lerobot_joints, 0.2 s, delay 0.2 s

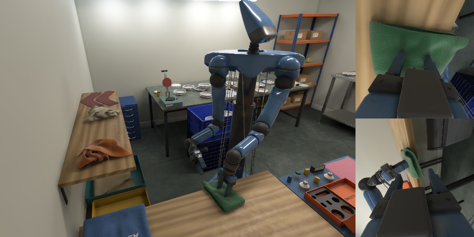R joints 35 -13 100 72 -70 4, 477 -249 833, 78 54 -31, -26 -18 -95, 70. L joints -30 42 49 4 -80 -20, 621 -115 829, 14 -16 -98, -76 -65 0, 56. Torso joints 655. Base. Camera 1466 -145 1676, -87 -23 -44, -25 97 -2
{"right_j1.pos": 34.7, "right_j2.pos": -12.6, "right_j3.pos": 99.6, "right_j4.pos": 71.7, "right_j5.pos": -69.8, "right_j6.pos": 3.8, "right_grip.pos": 74, "left_j1.pos": -30.0, "left_j2.pos": 42.4, "left_j3.pos": 49.0, "left_j4.pos": 4.1, "left_j5.pos": -80.0, "left_j6.pos": -20.0, "left_grip.pos": 59, "t1.pos": 655.0, "forward.pos": 0.0, "left.pos": 0.0, "turn_left.pos": 0.0}

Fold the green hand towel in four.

{"right_j1.pos": 34.7, "right_j2.pos": -12.6, "right_j3.pos": 99.6, "right_j4.pos": 71.7, "right_j5.pos": -69.8, "right_j6.pos": 3.8, "right_grip.pos": 74, "left_j1.pos": -30.2, "left_j2.pos": 42.8, "left_j3.pos": 47.9, "left_j4.pos": 5.6, "left_j5.pos": -79.7, "left_j6.pos": -25.4, "left_grip.pos": 60, "t1.pos": 654.9, "forward.pos": -0.1, "left.pos": -0.1, "turn_left.pos": 0.0}
